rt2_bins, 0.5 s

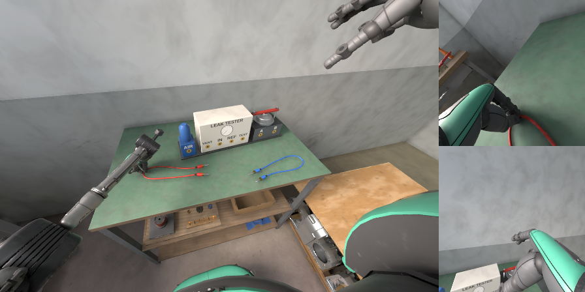R 367 -314 1344, 65 35 -67, 73 -53 43, 96, tips 15 -12 123, 24 105 124, 6 106 125, -10 40 66, -21 39 60. L 591 201 836, 1 0 -100, -45 -89 -1, 0, tips 14 -38 126, 24 -47 125, 6 -50 127, -10 -40 62, -21 -40 56. Base. Camera 104 -22 1383, 70 -20 -69, -26 -96 1

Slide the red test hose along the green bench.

0 128 128 128 128 128 128 0 128 128 128 128 128 128 128 128 128 128 128 128 128 128 128 81 165 128 128 128 171 255 128 128 128 128 128 128 128 128 128 128 128 126 127 127 125 128 128 128
